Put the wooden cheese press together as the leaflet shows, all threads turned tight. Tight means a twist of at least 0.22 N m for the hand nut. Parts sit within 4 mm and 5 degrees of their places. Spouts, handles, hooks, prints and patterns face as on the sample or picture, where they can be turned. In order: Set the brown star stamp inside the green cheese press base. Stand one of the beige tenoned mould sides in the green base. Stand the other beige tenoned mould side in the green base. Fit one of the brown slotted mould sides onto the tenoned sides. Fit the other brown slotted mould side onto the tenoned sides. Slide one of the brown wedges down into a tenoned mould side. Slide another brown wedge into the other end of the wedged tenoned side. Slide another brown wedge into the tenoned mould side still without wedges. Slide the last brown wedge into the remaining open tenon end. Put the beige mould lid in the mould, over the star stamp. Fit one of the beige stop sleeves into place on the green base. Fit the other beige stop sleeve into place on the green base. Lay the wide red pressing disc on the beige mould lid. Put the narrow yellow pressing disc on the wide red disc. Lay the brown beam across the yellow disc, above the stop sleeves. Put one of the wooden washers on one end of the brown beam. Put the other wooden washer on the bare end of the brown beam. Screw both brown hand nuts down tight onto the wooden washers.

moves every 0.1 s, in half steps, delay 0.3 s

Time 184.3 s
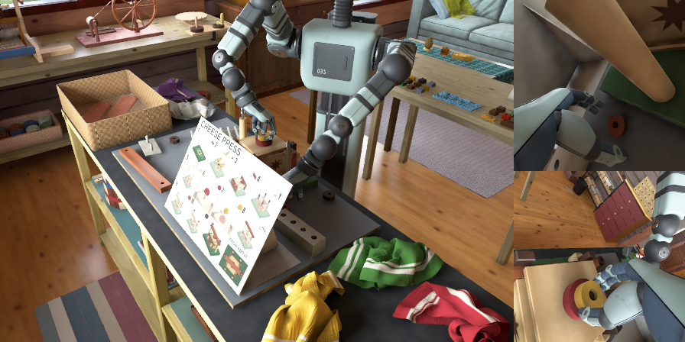C533 R506661552501600499588499453030t512516604i520560605m505558605r492536547e507567598 L522688505500600500598500522066t513500605i520422605m505422605r492466556e598600539

Rt500499500i500501500m500501500 L500518502500486500500t500498500i500502500m500501500
R500496502i500501500m500501500 L500536502500494500500t500493500i500504500m500504499r500500499
R500476502t500497500i500503500m500503500 L502530502t499500500i500501500m500501500r499500500
R500454502t500494500i500506500m500509500r500499502 Lt500499500i500499500
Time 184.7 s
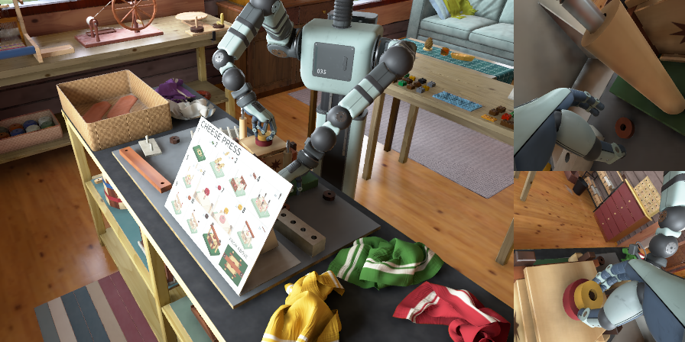C533 R507661552501600499588499453034t512514604i520562605m505559605r492536547e508567598 L521685505500600500595501532056t513495605i520427605m505427605r492466556e598597540

R497448505500502500500t500491500i500509500m500512500r500499504 Lt500502500
R487458507500506500500t501490500i500511500m500513500r500499504 Lm500499500
R459472509500514500500t501492500i500509500m500510500r500499505 Lr501500500
R431484511500524500500t500496500r500499505
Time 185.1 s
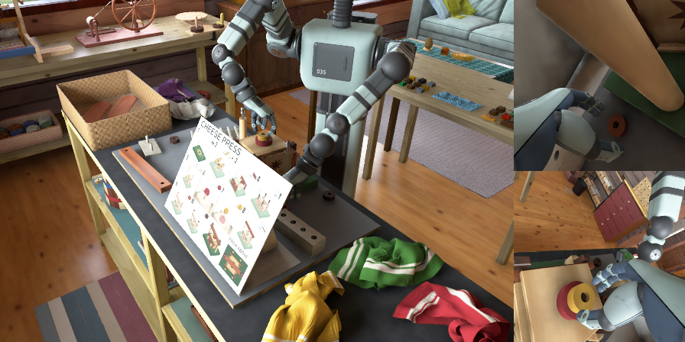C533 R506655552501600499588499452042t512511604i520566605m505565605r492535548e508564600 L521689505500600500594500533053t512493605i520428605m505428605r491466555e597600539

R409494514500534500500
R397500517500544500500
R393506518500550500500
R395508517500554500500
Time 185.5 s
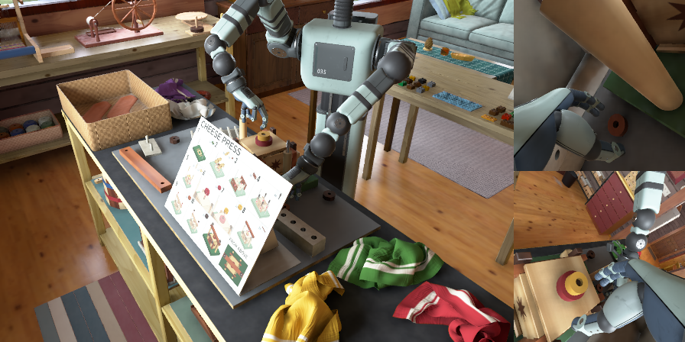C533 R493650554501600499579499439062t513502605i520576605m505577606r492534555e502561606 L521689505500600500594500533054t513494605i520427605m505427605r492466556e597600540

R399512516500558502500
R405516513500558502500
R408520512500558502500
R410524512500558500500
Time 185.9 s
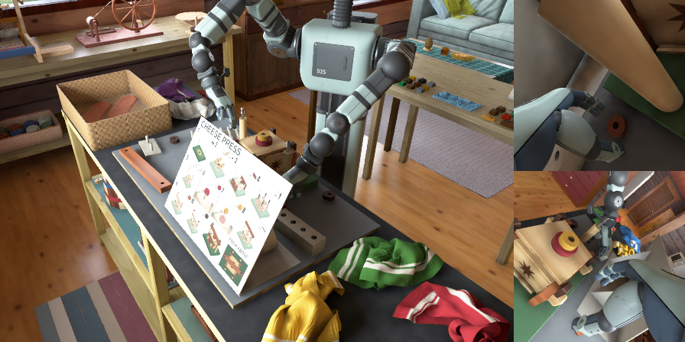C533 R471652557501600499549499413062t512502605i520576605m505577605r492534555e493562611 L521689505500600500594500533054t513494605i520427605m505427605r492466556e597599540

R414528509500558500500
R415536507500558502500
R420544501500558502500e483534477
R426552498500558502500
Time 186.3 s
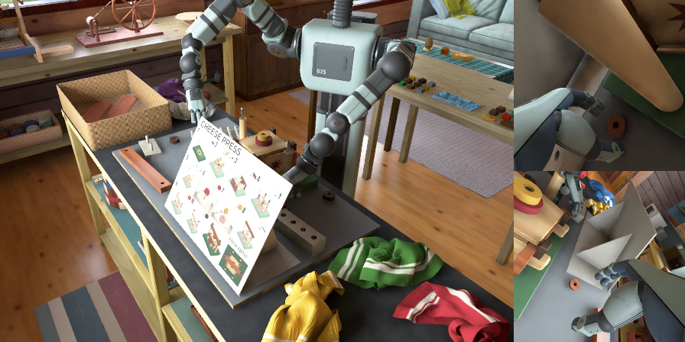C533 R451657560501600500510499400062t512502605i520576605m505577605r492534555e487564613 L521689505500600500594500533054t513494605i520427605m505427605r492466556e597599540

R427558494500558502500
R425562492500558500500
R419560493498558500500
R413556495498554502500
